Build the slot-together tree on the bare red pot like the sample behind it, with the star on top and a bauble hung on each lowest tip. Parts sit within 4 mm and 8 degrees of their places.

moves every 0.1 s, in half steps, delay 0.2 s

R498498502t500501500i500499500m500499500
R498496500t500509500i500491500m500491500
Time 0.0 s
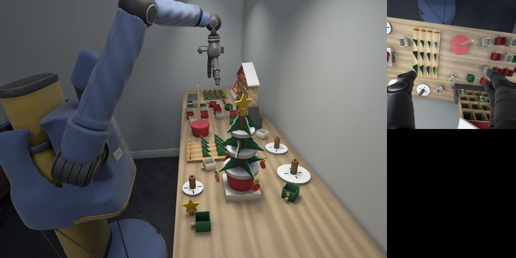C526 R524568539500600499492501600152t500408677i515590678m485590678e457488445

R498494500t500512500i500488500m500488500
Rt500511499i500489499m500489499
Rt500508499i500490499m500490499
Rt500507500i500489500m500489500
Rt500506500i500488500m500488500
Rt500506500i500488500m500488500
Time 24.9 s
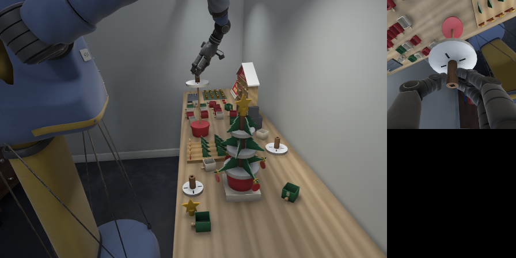C526 R502562549452584524451497413015t500481676i515518678m485519678e519449422

R496528501e504514511
R498544502
R498564502
R498582502
R498594502
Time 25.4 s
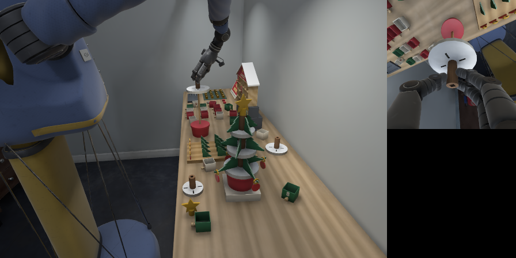C526 R502574549452584524451497413015t500481676i515518678m485519678e521455425

R496598501
R496600499e513560525
R496600499
R496598499
R498594500
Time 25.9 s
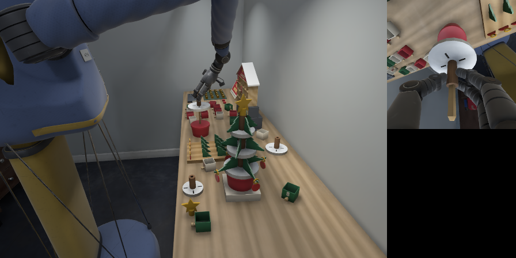C526 R502601549451584524452497413015t500480676i515518678m485519678e524471431

R498584500
R496564499
R494542499
R497520497
R497506497
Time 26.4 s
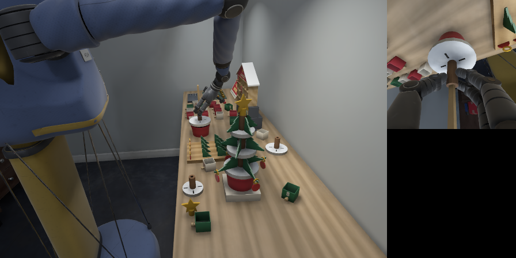C526 R502620550451584525452498413015t500480676i515518678m485518677e526485434

hold
hold
R498498502500500500500
hold
R498498500
hold
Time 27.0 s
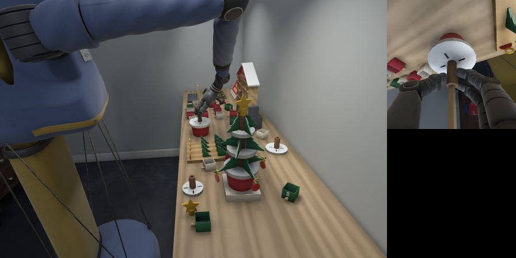C526 R502621550452584525451498413015t500480676i515518678m485518677e526486434

Rt500516494i500487495m500486495
R497500497t500507498i500495498m500494498
R495500495t500499500i500501500m500501500
Rt500499500i500502500m500502500
Rt500498499i500504500m500504500
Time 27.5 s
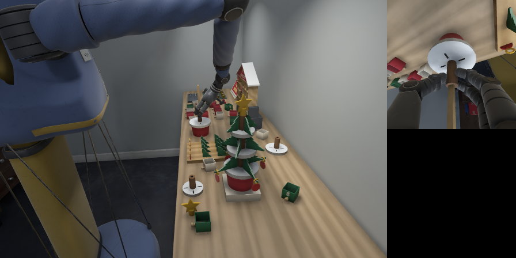C526 R502621550452584525451499413017t500478677i515517677m485518677e526486434

R503488495t500499499i500505500m500505500
R514472491496500499500t500497499i500509500m500508500
R524452485t500497499
R528440484
R525448487t500499500i500503501m500502501
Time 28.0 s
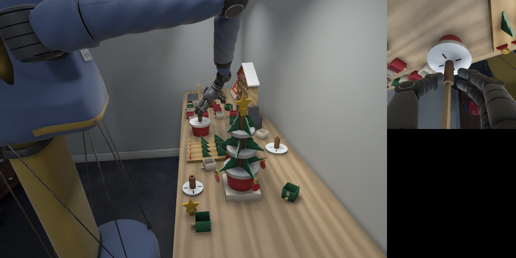C526 R505616547452584524451497413032t500471676i515526677m485526677e526481432

R516464491
R509480498
hold
hold
hold
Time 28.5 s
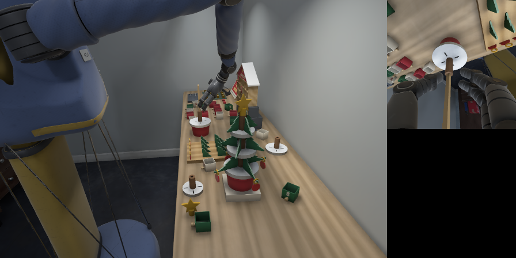C526 R510608545452584524451497413036t500470676i515529678m485528678e526476429

hold
R505484497t500506501i500493500m500493500
R512472492500498500500i500496500m500497500
R518470486500496498500t500506498i500494498m500494498
R521476480499494496500t500504500i500496500m500496500
R521480478497492495500t500505500i500495500m500495500
